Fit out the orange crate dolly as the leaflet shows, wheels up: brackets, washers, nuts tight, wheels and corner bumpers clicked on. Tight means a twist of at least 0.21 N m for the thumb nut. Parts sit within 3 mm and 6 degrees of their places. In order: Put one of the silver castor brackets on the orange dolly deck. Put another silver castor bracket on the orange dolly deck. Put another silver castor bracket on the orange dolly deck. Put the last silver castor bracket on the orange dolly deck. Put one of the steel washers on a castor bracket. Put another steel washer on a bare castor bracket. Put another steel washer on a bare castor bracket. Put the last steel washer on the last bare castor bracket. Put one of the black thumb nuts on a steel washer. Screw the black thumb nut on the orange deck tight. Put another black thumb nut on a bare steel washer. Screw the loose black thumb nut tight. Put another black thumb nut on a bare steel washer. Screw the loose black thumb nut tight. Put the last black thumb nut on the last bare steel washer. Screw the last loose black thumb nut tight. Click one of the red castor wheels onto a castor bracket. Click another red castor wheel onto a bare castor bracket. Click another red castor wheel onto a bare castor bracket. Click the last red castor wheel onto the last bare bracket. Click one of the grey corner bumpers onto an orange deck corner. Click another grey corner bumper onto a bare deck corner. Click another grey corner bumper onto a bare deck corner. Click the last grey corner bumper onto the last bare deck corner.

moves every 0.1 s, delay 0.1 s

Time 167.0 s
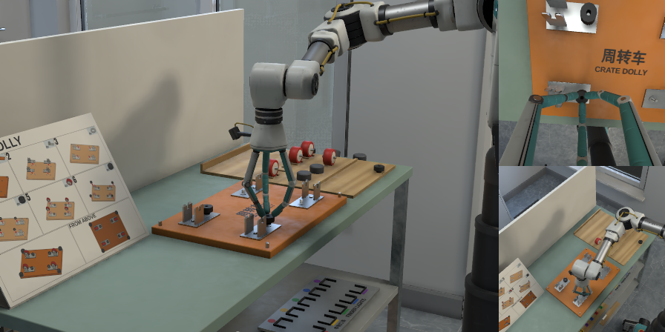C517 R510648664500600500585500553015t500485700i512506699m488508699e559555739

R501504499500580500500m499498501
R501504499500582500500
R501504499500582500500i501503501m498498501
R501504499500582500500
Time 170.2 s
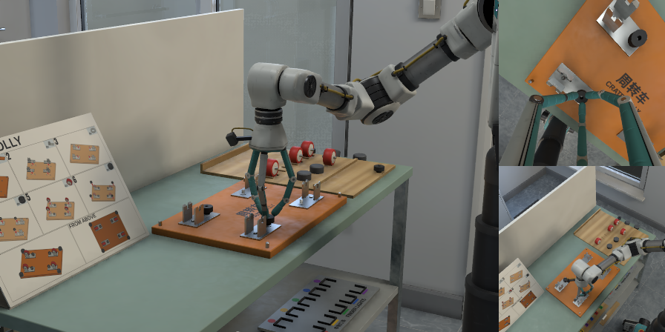C517 R510648664500600500526500597017t500485700i513507700m487507700e575597725

R501496499500434500500m502501499e489473521
R501498500500425500500m503501499e489471521
R501499500500421500500m503501499
R501499499500420500500
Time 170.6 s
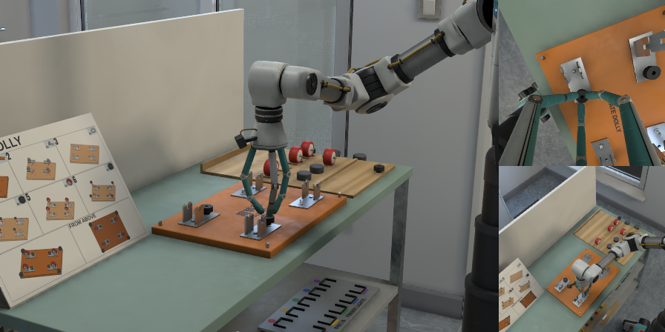C517 R510647664500600500467500594017t500485699i513507700m486507700e571590730

R501499499500420500500
R501499499500420500500
R501499499500420500500e491474513
R501499499500420500500
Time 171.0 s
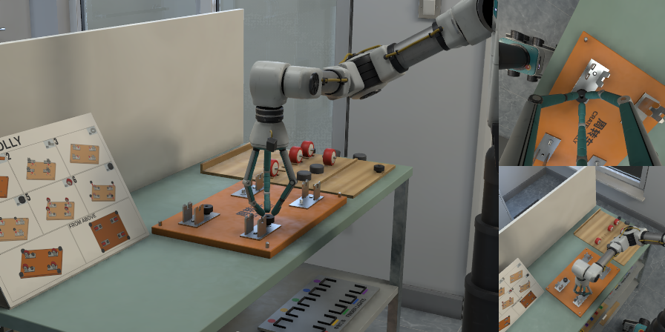C517 R510647664499600501403499524016t500485699i513507700m487507700e568581736

R501499499500419499500
R501499499500419499500
R500499499500419500500
R501499499500420500500
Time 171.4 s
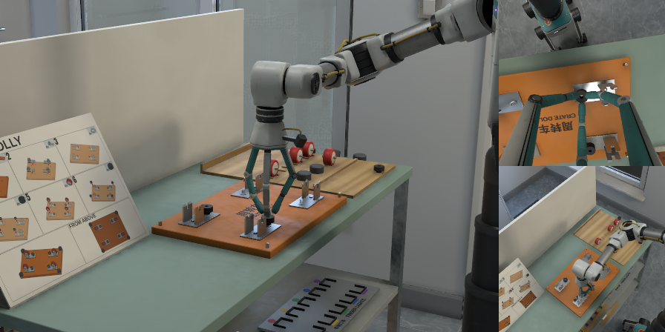C517 R510647664500600500414500449016t500485699i513507700m487507700e566575738

R501499499500420500500e493478506
R501498499500420500500
R500498499500419500500
R501499499500419500500
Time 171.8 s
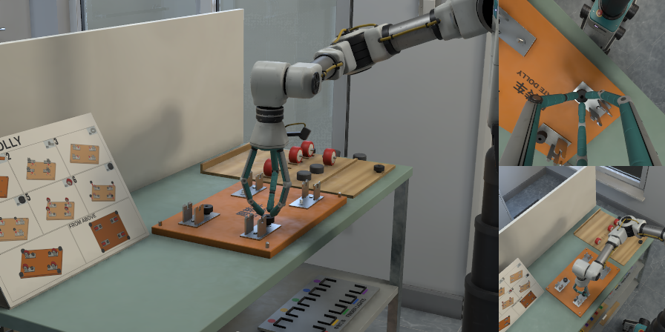C517 R510647664499600500484500401016t500485699i513507700m487507700e563568739

R501499499500419500500
R501499499500420500500e494481501
R500499498500420500500
R500499499500420500500
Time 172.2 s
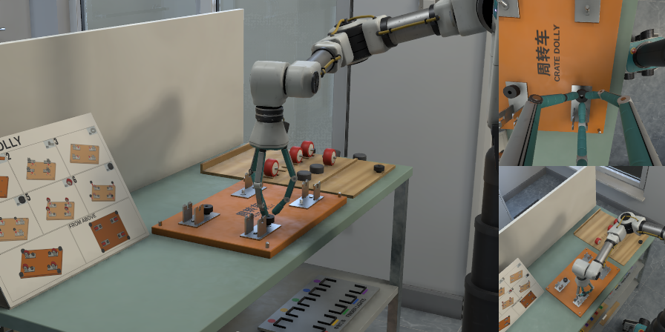C517 R511647664500600499567499426016t500485699i513507700m487507700e562563740

R501499499500419500500
R501499499500419500500
R501499499500419501500e496485500
R500499499500424501500
